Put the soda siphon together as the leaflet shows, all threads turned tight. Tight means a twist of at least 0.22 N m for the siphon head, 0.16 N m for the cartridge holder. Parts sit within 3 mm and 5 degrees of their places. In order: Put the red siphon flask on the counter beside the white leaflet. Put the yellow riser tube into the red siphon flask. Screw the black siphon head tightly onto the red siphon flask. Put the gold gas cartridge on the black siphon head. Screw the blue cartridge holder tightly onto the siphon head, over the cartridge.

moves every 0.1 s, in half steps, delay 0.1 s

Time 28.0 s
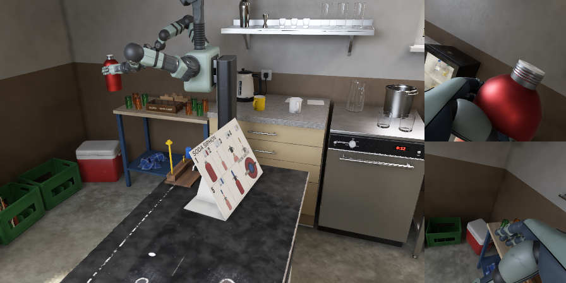C524 R379603807451584477457500590080t513490603i518589604m503590605r489590602e459537830 L351592733459526587590500543081t512506604i517406601m503406603r489408601e408557639

Lt502469502 B514500522
B520501529
B524501535
B529501542
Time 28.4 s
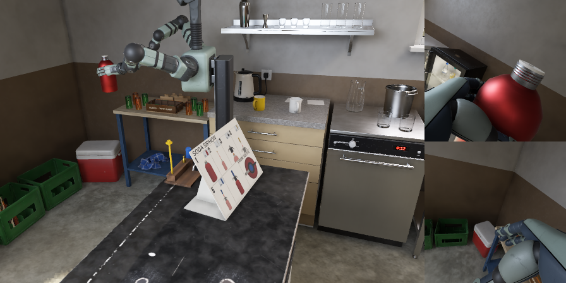C524 R365603799453584473450500587080t513490603i518589604m503590605r489590602e443537829 L342592723452526584586500550081t512506604i517407601m503407603r489408601e408557634

B532501549
B536502556
B539502560
B543503565
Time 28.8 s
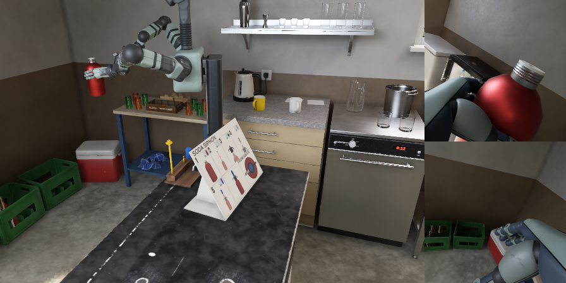C524 R340603780458584465437500577080t513490603i518589604m503590605r489590602e412537822 L330592702439526575577500564081t512506604i517407601m503407603r489408601e409557624

B546503569
B548503573
B551503577
B553504580
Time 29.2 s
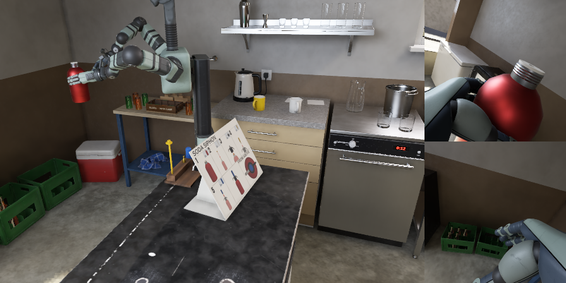C524 R311603749467584457421500561080t513490603i518589604m503590605r489590602e373537805 L319592670424526559561500579081t512506604i517407601m503407603r489408601e413557612

B554504581
B554504582
B556505585
B555505585
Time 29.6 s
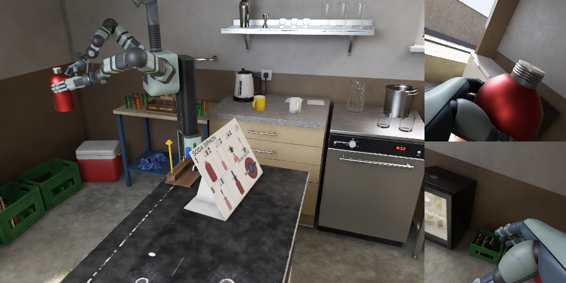C524 R288603706478584450408500540080t513490603i518589604m503590605r489590602e334537776 L315592632411526539540500592081t512506604i517407601m503407603r489408601e421557599

B555504583
B554504582
B553504580
B552504579
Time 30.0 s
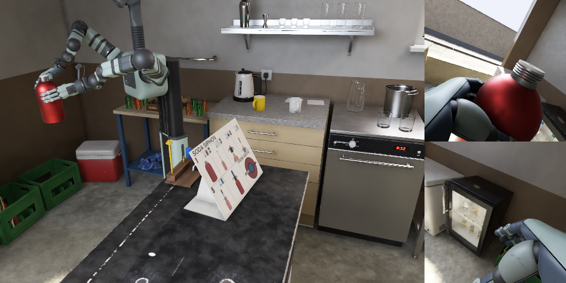C524 R276603659492584446401500516080t513490603i518589604m503590605r489590602e303537738 L321592594405526515516500599081t512506604i517407601m503407603r489408601e432557588

B549503575
B547503571
B545503568
B541503563
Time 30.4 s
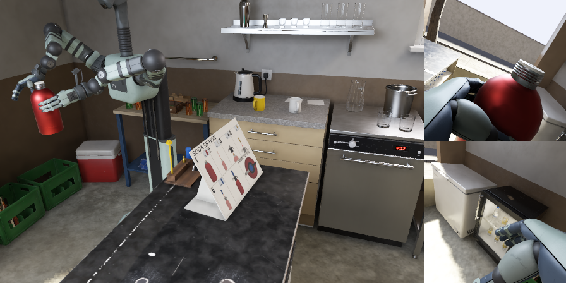C524 R276603617503584446400500494080t513490603i518589604m503590605r489590602e285537700 L334592562404526495494500600081t512506604i517407601m503407603r489408601e443557581

B538502558
Lt501469501 B534501552
B530501546
B525501538
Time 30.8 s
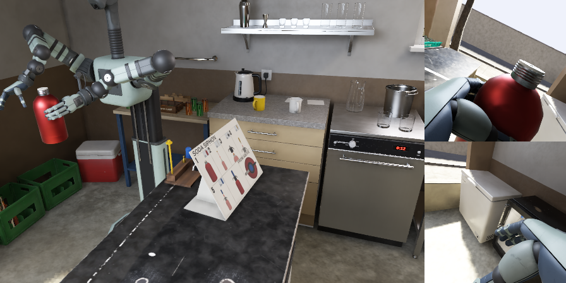C524 R282603586512584447402500478080t513490603i518589604m503590605r489590602e277537670 L348592542406526479478500598081t512506604i517407601m503407603r489408601e453557578

B521501531
B517501526
B512500519
B507500511
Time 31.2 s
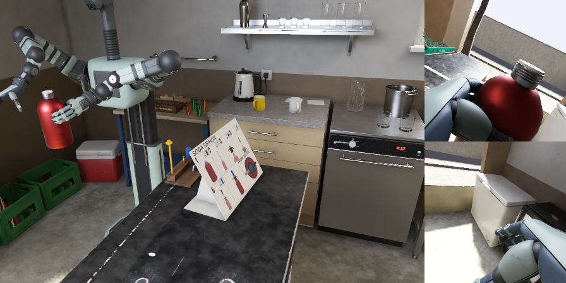C524 R287603571516584448404500471080t513490603i518589604m503590605r489590602e275537654 L356592532408526472471500596081t512506604i517407601m503407603r489408601e458557577

B503499504
B503497504
B506494510
B510490519
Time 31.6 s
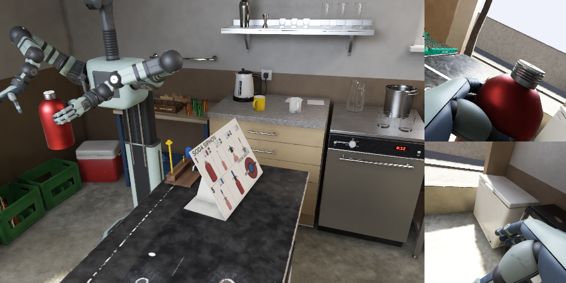C524 R288602569517584448405500469080t513490603i518589604m503590605r489590602e274537651 L357592532408526470469500595081t512506604i517407601m503407603r489408601e458557577

B514486526
B518483532
B522480538
B525476545
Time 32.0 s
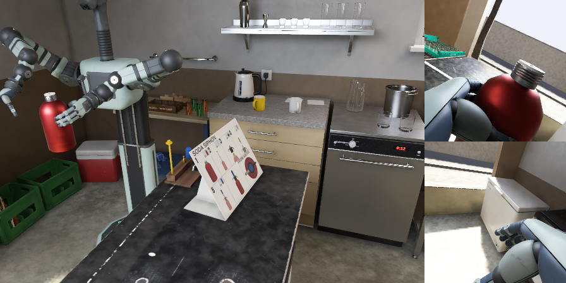C524 R288603555522584450408500460080t513490603i518589604m503590605r489590602e267537636 L361592525412526461460500592081t512506604i517407601m503407603r489408601e457557580

B528473551
B532470557
B535468562
B537466566
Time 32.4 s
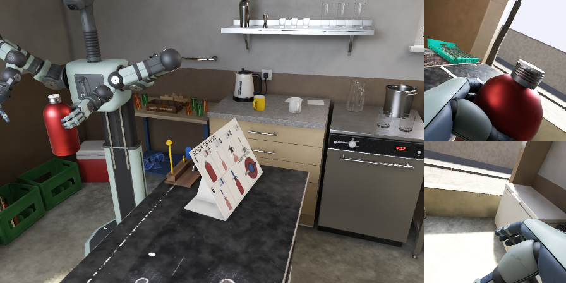C524 R292603534530584454416500445080t513490603i518589604m503590605r489590602e258537610 L369592516419526447445500584081t512506604i517407601m503407603r489408601e455557586

B540464570
B543462575
B545461577
B546459580
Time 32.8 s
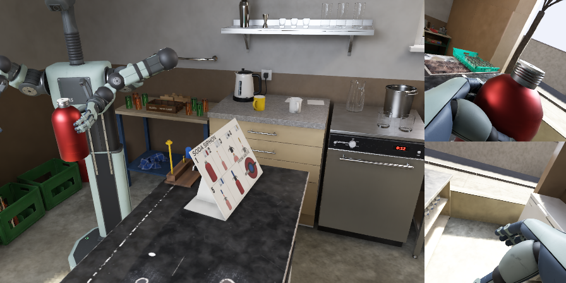C524 R303603506539584462430500428080t513490603i518589604m503590605r489590602e253537573 L382592505433526431428500569081t512506604i517407601m503407603r489408601e450557593

B547458582
B548458583
B549458584
B549457585
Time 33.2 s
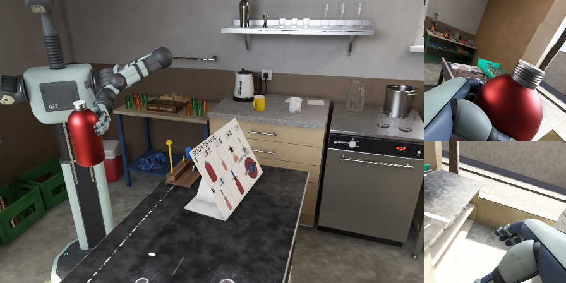C524 R323603479547584473451500413080t513490603i518589604m503590605r489590602e258537531 L400592497452526416413500549081t512506604i517407601m503407603r489408601e444557599

Lt500469501i500513503m502514501 B549457585
B548457584
B548458583
B546460579
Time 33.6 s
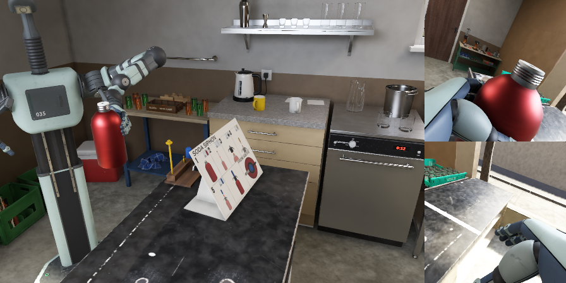C524 R349603456553584486474500403080t513490603i518589604m503590605r489590602e273537491 L419592494475526407403500526081t511506604i517407601m503407603r489408601e436557604

B545460578
B542462575
B540464571
B538466566
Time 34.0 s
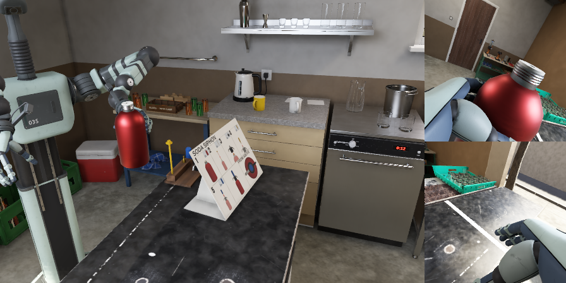C524 R377603443554584498496500400080t513490603i518589604m503590605r489590602e295537460 L436592495496526404400500504081t511506604i517407601m503407603r489408601e428557606

B536467563
B532470557
B529473551
B525477545
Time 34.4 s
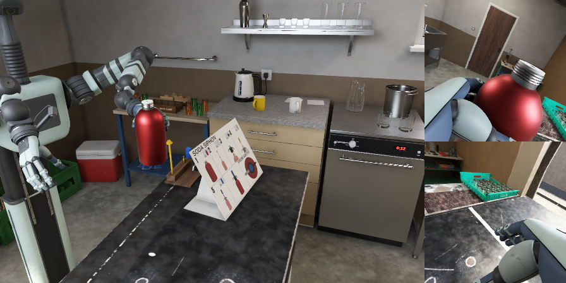C524 R400603437554584508514500401080t513490603i518589604m503590605r489590602e316537439 L449592498513526404401500486081t511506604i517407601m503407603r489408601e422557607

B522479539
B518482533
B514486527
Lt502469502i500513504m501513502 B510490520
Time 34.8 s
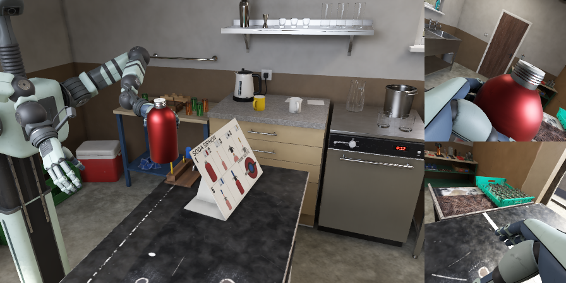C524 R414603435553584513524500403080t513490603i518589604m503590605r489590602e330537429 L456592502523526406403500476081t511506604i517407601m503407603r489408601e418557607

B507493512
hold
hold
hold
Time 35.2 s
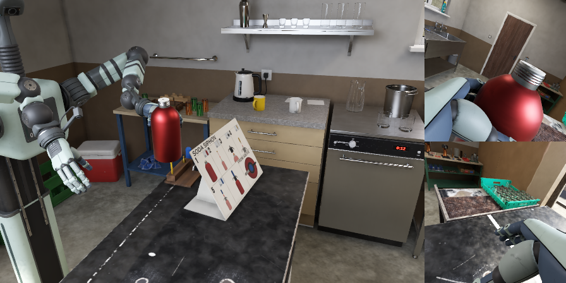C524 R417603435552584514526500403080t513490603i518589604m503590605r489590602e333537427 L458592503525526407403500474081t512506604i517407601m503407604r489408601e417557606

hold
hold
hold
L494518504500502500500
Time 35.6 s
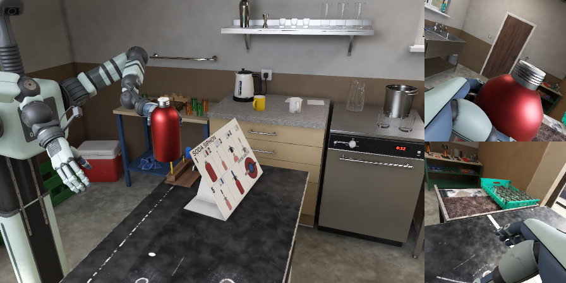C524 R417603436552584514526500403080t513490603i518589604m503590605r489590602e333537427 L458592503525526407403500474081t512506604i517407601m503407604r489408601e417557606

L489542511500506500500
L486568520499508502500
L485584526497510501500
L485594528497514501500
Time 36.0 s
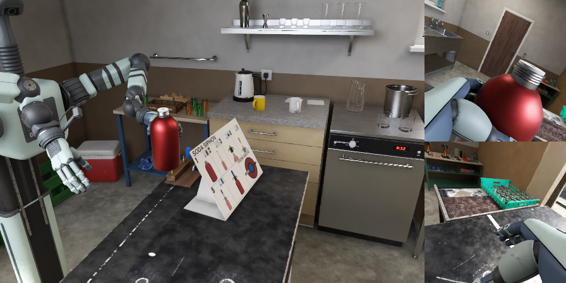C524 R416603435552584514526500403080t513490603i518589604m503590605r489590602e333537427 L456607506520526406402499479081t512506604i517407601m503407604r489408601e418569612

L486594529498516499500
L484590530496516499500
L481590533496514499500
L476584538497514501500
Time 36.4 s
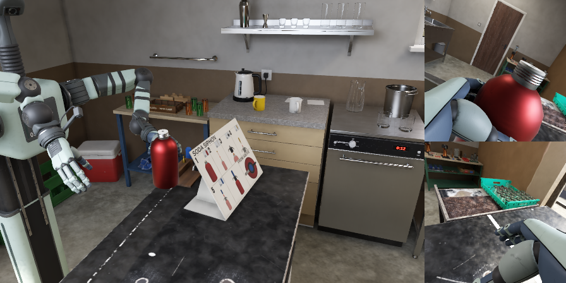C524 R417603435552584514526500403080t513490603i518589604m503590605r489590602e333537427 L453628513509526404400498490081t512506604i517407601m503407604r489408601e418584615

L474578544497514501500
L471574551497514501500
L469568557497512501500
L468562559499508502500
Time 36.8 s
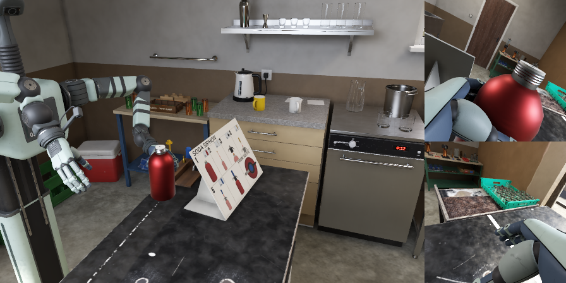C524 R417603436552584514526500403080t513490603i518589604m503590605r489590602e333537427 L447645524499525403400497500081t512506604i517407601m503407604r489408601e415591620

L468562554500506500500
L475564542
L483564526
L492554510
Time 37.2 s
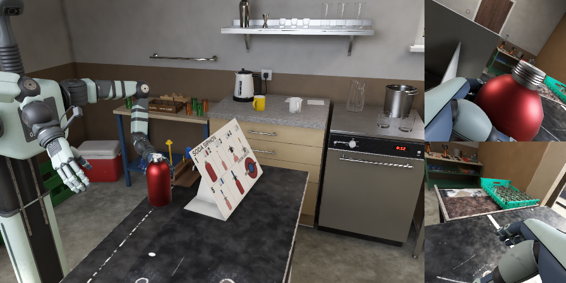C524 R416603436552584514526500403080t513490603i518589604m503590605r489590602e333537427 L442660534496525403400497503081t512506604i517407601m503407604r489408601e414599619

L496540500
L496526499
L496514499
L498504499
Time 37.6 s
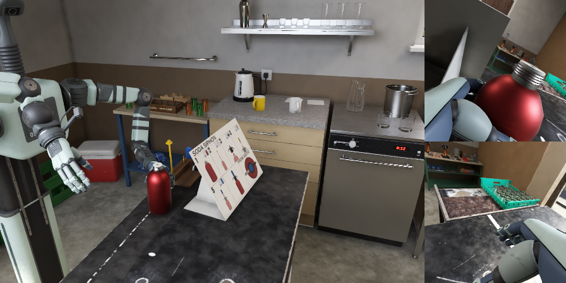C524 R417603436552584514526500403080t513490603i518589604m503590605r489590602e333537427 L442667534496525403400497503081t512506604i517407601m503407604r489408601e416604615

hold
hold
hold
hold
hold
